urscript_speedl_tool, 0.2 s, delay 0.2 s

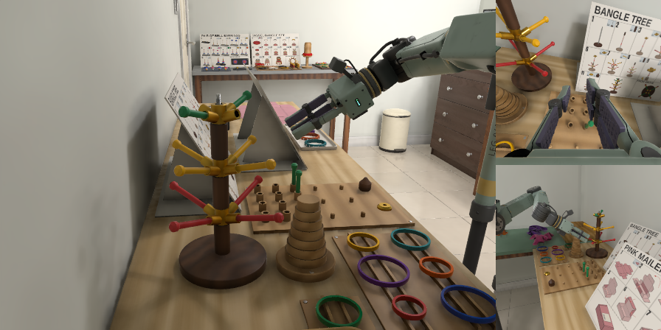R 105 207 808, -84 55 -2, -14 -17 98, 27. Base. Camera 399, 0 34 94, 100 0 0

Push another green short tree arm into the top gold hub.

speedl(in_tool([-0.200, 0.137, 0.005, 0.07, 0.24, 0.23]), a=5)
rq_move(197)
set_base([0.000, 0.000, 0.00])
